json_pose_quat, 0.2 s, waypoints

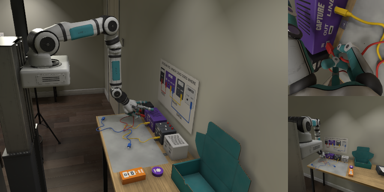R 596 153 40, 64 0 -77, -62 59 -52, 84, tips 0 -124 124, 4 -3 137, -12 -17 93, -5 4 137, -112 -36 130. Base. Camera 178 -1149 745, 30 88 -37, 95 -30 5
{"arm": {"position": [0.596, 0.153, 0.040], "rotation": [0.304, -0.427, 0.837, -0.158], "gripper": 0.084, "thumb": [0.000, -0.124, 0.124], "index": [0.004, -0.003, 0.137], "middle": [-0.012, -0.017, 0.093], "ring": [-0.005, 0.004, 0.137], "little": [-0.112, -0.036, 0.130]}, "base": [0.000, 0.000, 0.000]}

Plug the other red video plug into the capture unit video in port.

{"arm": {"position": [0.596, 0.152, 0.039], "gripper": 0.083, "thumb": [0.000, -0.125, 0.123], "index": [-0.004, 0.002, 0.131], "ring": [0.002, -0.003, 0.130]}}
